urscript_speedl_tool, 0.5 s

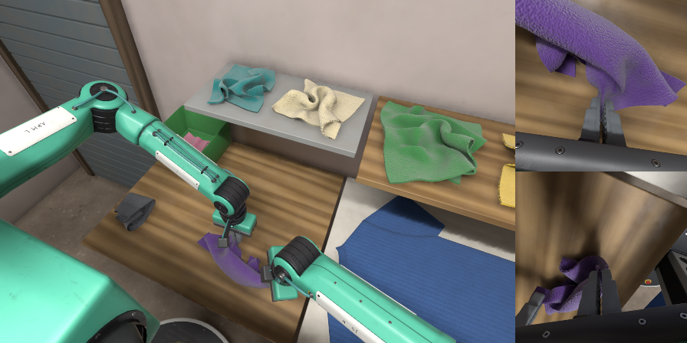R 27 708 248, -22 96 15, 9 18 -98, 4. L -67 742 389, 1 100 0, -93 1 37, 4. Base. Camera 808, -1 75 66, 100 1 0

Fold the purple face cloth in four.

speedl(in_tool([0.005, -0.054, -0.057, 0.07, 0.12, 0.18]), a=5) # right
rq_move(253) # right
speedl(in_tool([-0.026, 0.042, -0.092, 0.10, -0.04, -0.59]), a=5) # left
rq_move(255) # left
set_base([0.000, 0.000, 0.000])
